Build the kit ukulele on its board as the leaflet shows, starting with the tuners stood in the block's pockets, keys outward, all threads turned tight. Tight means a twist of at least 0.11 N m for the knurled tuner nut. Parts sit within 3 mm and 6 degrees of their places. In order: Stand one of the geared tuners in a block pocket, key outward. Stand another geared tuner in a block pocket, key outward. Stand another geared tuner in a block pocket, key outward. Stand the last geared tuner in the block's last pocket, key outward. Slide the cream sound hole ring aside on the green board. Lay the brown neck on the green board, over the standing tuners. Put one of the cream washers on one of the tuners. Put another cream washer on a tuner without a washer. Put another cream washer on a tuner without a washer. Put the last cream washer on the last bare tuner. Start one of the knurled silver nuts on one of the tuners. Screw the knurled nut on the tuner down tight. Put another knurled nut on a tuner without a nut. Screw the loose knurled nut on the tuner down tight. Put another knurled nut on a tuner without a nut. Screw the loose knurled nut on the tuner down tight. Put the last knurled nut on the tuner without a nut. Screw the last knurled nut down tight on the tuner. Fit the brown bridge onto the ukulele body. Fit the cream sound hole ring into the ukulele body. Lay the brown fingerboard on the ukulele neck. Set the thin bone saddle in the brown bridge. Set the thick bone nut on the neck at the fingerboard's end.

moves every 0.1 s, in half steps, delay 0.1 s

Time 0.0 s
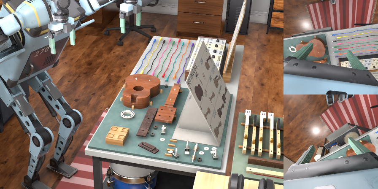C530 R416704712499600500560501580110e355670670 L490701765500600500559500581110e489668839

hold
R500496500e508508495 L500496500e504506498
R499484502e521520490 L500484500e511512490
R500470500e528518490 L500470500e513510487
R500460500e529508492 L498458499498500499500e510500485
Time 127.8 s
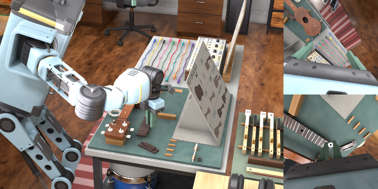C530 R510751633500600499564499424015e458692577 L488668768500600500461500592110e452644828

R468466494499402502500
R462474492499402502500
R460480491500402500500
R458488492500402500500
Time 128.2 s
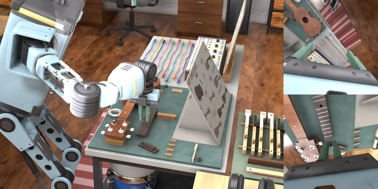C530 R503744631500600499599500486015e455687573 L488668768500600500461500592110e452644828

R456492491499402502500
R456496491499404502500e473486480
R456498491499404502500e469486478
R455498492500402500500e470490483
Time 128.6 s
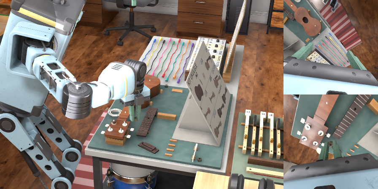C530 R493743629500600499583500556015e449685568 L488668768500600500461500592110e452644828

R453500491499402502500e469492482
R454502489499402502500
R454502489499402502500
R453502491500402500500
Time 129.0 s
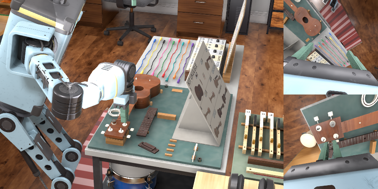C530 R483743627500600499523501597015e442683564 L488668768500600500461500592110e452643828

R455500492500404500500
R456502491499406502500
R460504491499414502500
R471506493499432502500
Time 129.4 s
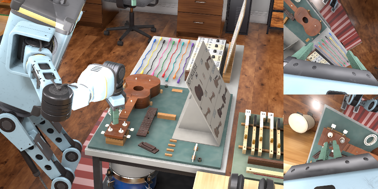C530 R474743625500600499455500589015e434682560 L488668768500600500461500592110e452643828

R482506495499456502500
R491504499499480502500
R497502501500494500500
hold
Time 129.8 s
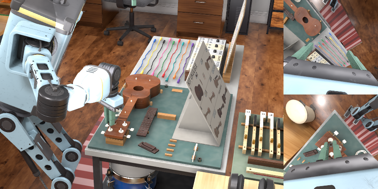C530 R470744624499600499432500573015e431682559 L488668768500600500461500592110e452643828

hold
R501506498e499494497
R501514498
R502512501
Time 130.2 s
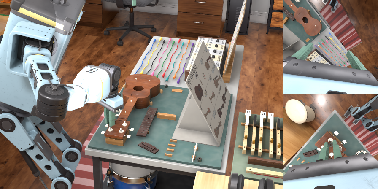C530 R470745624499600499432500573015e431681559 L488668768500600500461500592110e452644828

R500508500
R500506500
R500506500
hold
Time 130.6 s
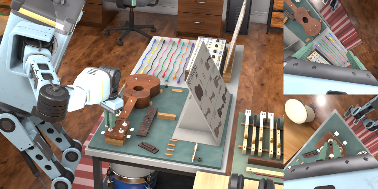C530 R470747624499600499432500573015e431682559 L488668768500600500461500592110e452644828

R500502500
hold
hold
R500504500
R500510500
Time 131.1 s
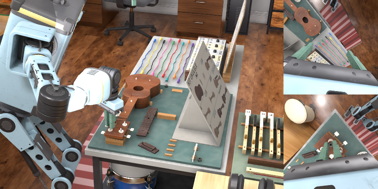C530 R470747624499600499432500573015e431682559 L488668768500600500461500592110e452644828

R500512500
R500510500
hold
R500502500
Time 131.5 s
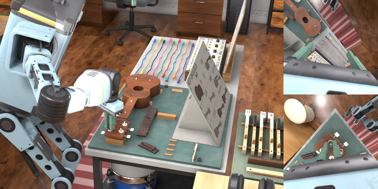C530 R470749624499600499432500573015e431683559 L488668768500600500461500592110e452644828

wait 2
R500504500
R500506500500508500500
R500506500500548500500
R500506500502592501500
R500506500502614501500
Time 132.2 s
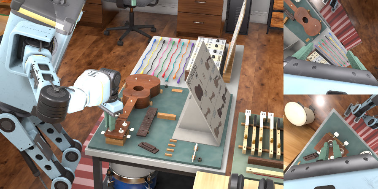C530 R470749624499600499443501582015e431683559 L488668768500600500461500592110e452644828

R500506500500618500500e498502499
R500506500500616500500
R500506500500618500500
R500506500501618498500
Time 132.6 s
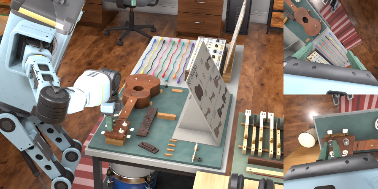C530 R470749624499600499524501597015e431684559 L488668768500600500461500592110e452643828

R500506500501618498500
R500506500502618501500e500500500
R500506500502620501500
R500506500500618500500
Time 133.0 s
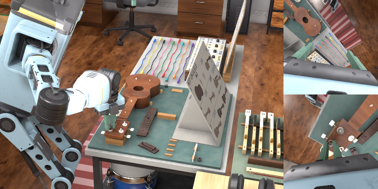C530 R470749624499600499590501544015e430685559 L488668768500600500461500592110e452644828

R500506500500618500500
R500506500500616500500
R500506500500618500500e500500500
R500506500500618500500
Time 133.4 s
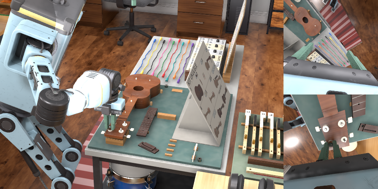C530 R470749624499600499591501459015e430686559 L488668768500600500461500592110e452644828

R500506500500618500500
R500506500500618500500
R500506500500618500500
R500506500500620500500e500502500
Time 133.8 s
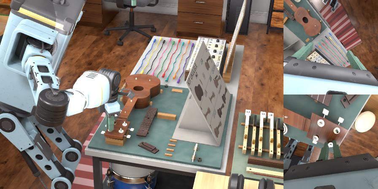C530 R470749624499600499528500404015e430686559 L488668768500600500461500592110e452644828

R500506500500618500500
R500506500500618500500
R500506500500618500500
R500506500500618500500
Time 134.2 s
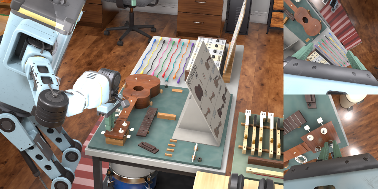C530 R470750624500600499444499417015e430687559 L488668768500600500461500592110e452644828

R500506500500616500500e502502501
R500506500502616501500
R500506500502610501500
R500506500500570500500
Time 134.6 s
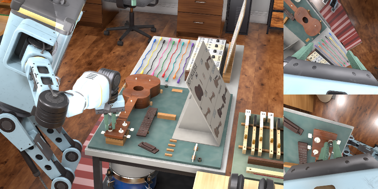C530 R470750624500600499401499489015e430688559 L488668768500600500461500592110e452644828

R500506500500526500500
hold
hold
R500504500500500500511
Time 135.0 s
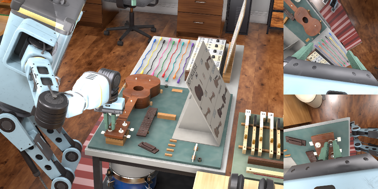C530 R470750624500600499402500520015e429688559 L488668768500600500461500592110e452644828

R500500500500492500500
R500498500500452500500
R500498500500408500500
R500500500500386500500e501490498
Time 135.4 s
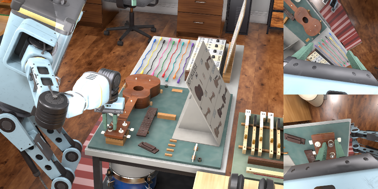C530 R470750624500600499400500505026e429688559 L488668768500600500461500592110e452644828

R500500500500382500500
R500500500500382500500
R500500500500382500500
R500500500500382500500
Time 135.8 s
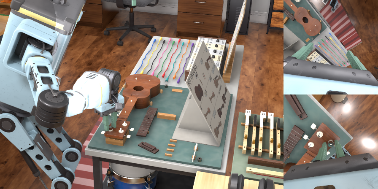C530 R470750624499600500431499427026e430687559 L488668768500600500461500592110e452644828

R500500500500380500500e503492499
R500500500500382500500
R500500500500384500500
R500500500500382500500
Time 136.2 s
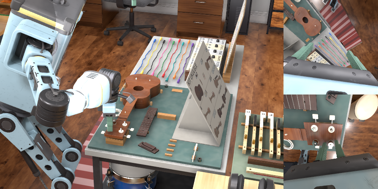C530 R470749624499600500513500401026e430686559 L488668768500600500461500592110e452644828

R500500500501380498500
R500500500501382498500e500492500
R500500500500382500500
R500500500500382500500
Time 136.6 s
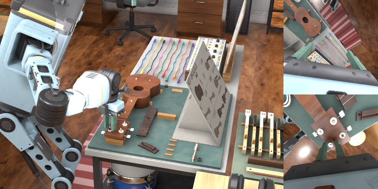C530 R470750624499600500585500448026e430686559 L488668768500600500461500592110e452644828

R500502500500382500500
R500500500500382500500
R500500500500380500500e503492499
R500500500500380500500
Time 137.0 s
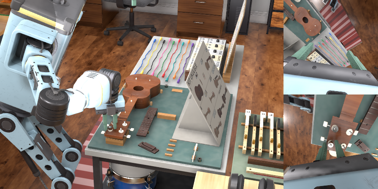C530 R470750624499600500595501533026e430685559 L488668768500600500461500592110e452644828

R501500498498382499500
R500500500500382500500
R500500500500382500500
R500500500500382500500e503492499
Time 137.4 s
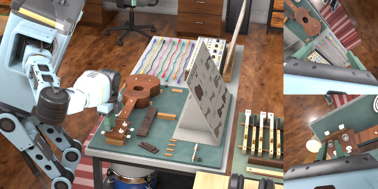C530 R470750624499600499534501594026e431684559 L488668768500600500461500592110e452644828

R500500500500382500500
R500500500500382500500
R500500500500390500500
R500500500500430500500
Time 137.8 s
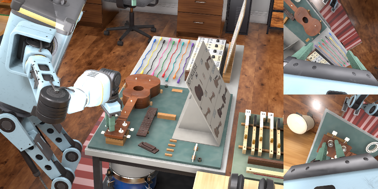C530 R470750624499600499449500586026e431683559 L488668768500600500461500592110e452644828

R500500500500474500500
hold
hold
R500500500500500500474
hold
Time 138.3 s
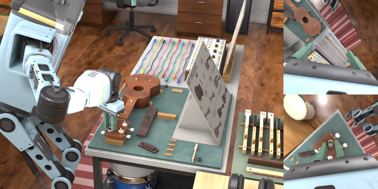C530 R470750624499600500425500566026e431683559 L488668768500600500461500592110e452644828

hold
hold
R500502500500508500500
R500504500500550500500
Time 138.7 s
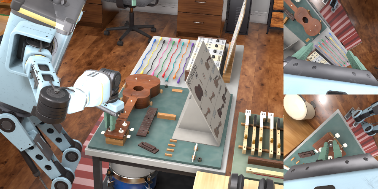C530 R470750624499600500425500566016e431683559 L488668768500600500461500592110e452644828

R500506500500594500500e500500500
R500506500500616500500
R500506500502620501500
R500506500502620501500
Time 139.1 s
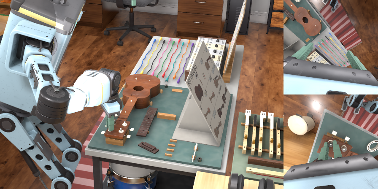C530 R470750624500600499473501596016e431683559 L488668768500600500461500592110e452643828

R500506500500620500500
R500506500500620500500e500502500
R500506500500620500500
R500506500502620501500
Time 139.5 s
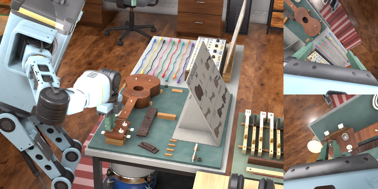C530 R470750624499600499558501582016e431685559 L488668768500600500461500592110e452644828

R500506500502620501500
R500506500500618500500e500502500
R499506502500620500500
R500506500500622500500
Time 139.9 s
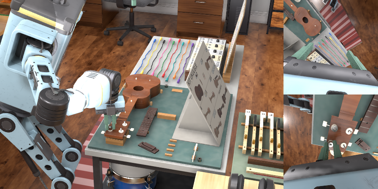C530 R470750624499600499600501508016e430685559 L488668768500600500461500592110e452644828

R500506500500620500500
R500506500500620500500
R500506500500620500500e500500500
R500506500500620500500
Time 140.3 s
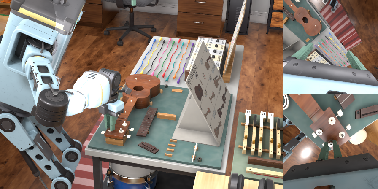C530 R470750624499600499568500427016e430686559 L488668768500600500461500592110e452644828

R500506500500620500500
R500506500500620500500
R500506500500620500500
R500506500500622500500e502502501
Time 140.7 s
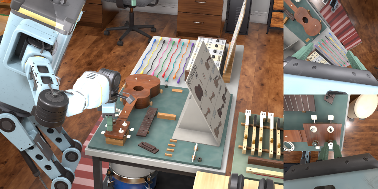C530 R470750624499600499487499401016e430687559 L488668768500600500461500592110e452644828

R500506500500620500500
R500506500500620500500
R500506500500620500500
R500506500502620501500
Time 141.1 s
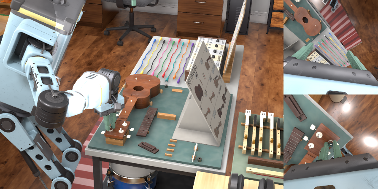C530 R470750624500600499414499448016e430688559 L488668768500600500461500592110e452644828

R500506500502612501500e498500499
R500506500500570500500
R500506500500526500500
hold
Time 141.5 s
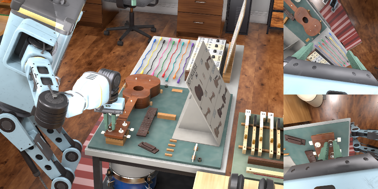C530 R470750624500600499402500519016e430688559 L488668768500600500461500592110e452644828

hold
R500504500500500500510
R500502500500492500500
R500500500500450500500
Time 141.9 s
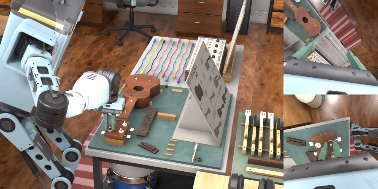C530 R470750624500600499402500521019e430688559 L488668768500600500461500592110e452644828

R500498500500406500500
R500498500500386500500
R500500500500384500500
R500500500500382500500e503492499
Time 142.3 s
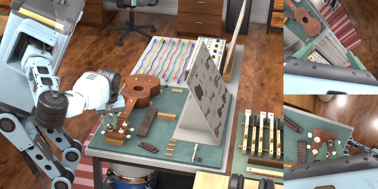C530 R470750624499600499407499464026e429688559 L488668768500600500461500592110e452644828

R500500500500380500500
R500500500500382500500
R500500500500380500500
R500500500500382500500
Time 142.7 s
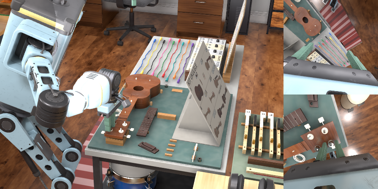C530 R470750624499600500469499405026e430687559 L488668768500600500461500592110e452644828

R500500500500382500500e501490498
R500502500500382500500
R500500500501380498500
R500502500500380500500
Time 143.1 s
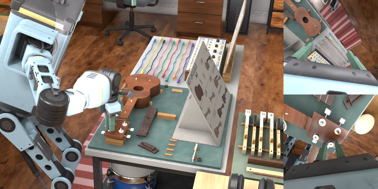C530 R470750624499600499554500416026e430686559 L488668768500600500461500592110e452643828

R500500500500382500500
R500500500500382500500
R500500500500382500500e501492498
R500500500500380500500
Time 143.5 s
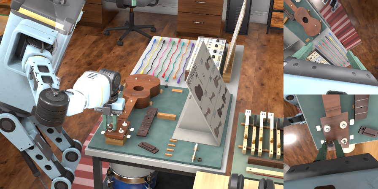C530 R470750624499600500599501489026e430686559 L488668768500600500461500592110e452644828

R500500500500382500500
R500500500500382500500
R500500500500382500500
R500500500500382500500e503492499
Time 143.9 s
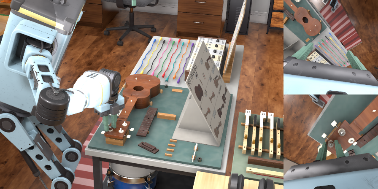C530 R470750624499600500571501570026e430685559 L488668768500600500461500592110e452644828

R500500500500380500500
R500500500500380500500
R500500500500382500500
R500500500500382500500
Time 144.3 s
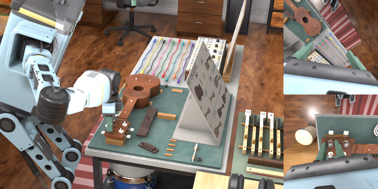C530 R470750624499600500490500599026e431684559 L488668768500600500461500592110e452644828

R500500500500388500500e503492499
R500500500500432500500
R501500498500476500500
R500500500500496500500
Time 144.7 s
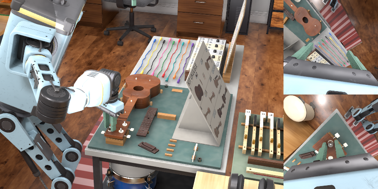C530 R470750624499600500426500567026e431683559 L488668768500600500461500592110e452644828

R500500500
R500500500500500500474
hold
hold
hold
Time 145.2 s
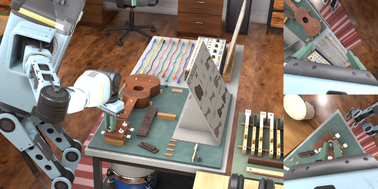C530 R470750624499600500425500566016e431683559 L488668768500600500461500592110e452644828

R500500500500508500500
R500502500500550500500
R500504500500594500500
R500506500500614500500
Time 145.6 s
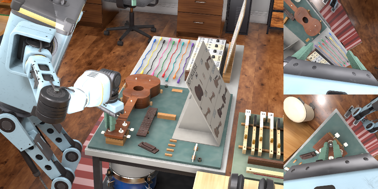C530 R470750624499600500436500577016e431683559 L488668768500600500461500592110e452644828

R500506500500620500500
R500506500500620500500e502500501
R500506500500620500500
R500506500502620501500
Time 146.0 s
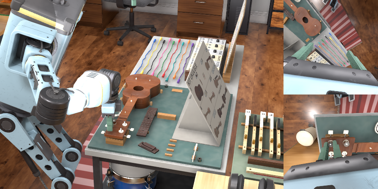C530 R470750624499600499517501599016e431684559 L488668768500600500461500592110e452644828

R500506500502618501500
R500506500500618500500
R500506500500618500500
R500506500500618500500e500500500
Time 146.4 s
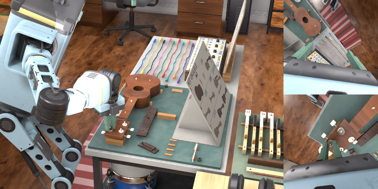C530 R470750624499600499587501549016e430685559 L488668768500600500461500592110e452644828

R500506500500620500500
R500506500500620500500
R500506500502620501500
R500506500502620501500
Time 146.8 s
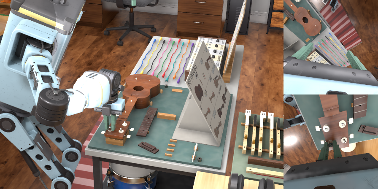C530 R470750624499600499593500463016e430686559 L488668768500600500461500592110e452643828

R500506500500620500500e500502500
R500506500500620500500
R500506500500620500500
R500506500500618500500
